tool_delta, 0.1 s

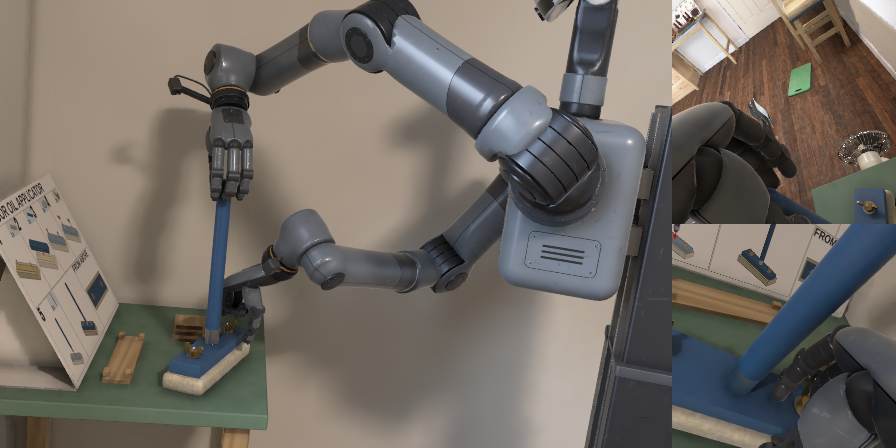R -124 461 1305, -3 100 0, -87 -3 49, 21, tips 17 20 123, 26 72 126, 6 44 75, -13 40 67. L -169 210 1267, -2 100 -1, -32 0 95, 32, tips 17 -23 124, 26 -71 125, 6 -71 124, -15 -71 121. Base. Camera 527, 2 19 98, 99 -11 0

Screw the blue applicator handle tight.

R499500514504498500504t500500500i500507501m500500500r500500500 L502502501500500500500t500500500i500500500r500500500 B500500500
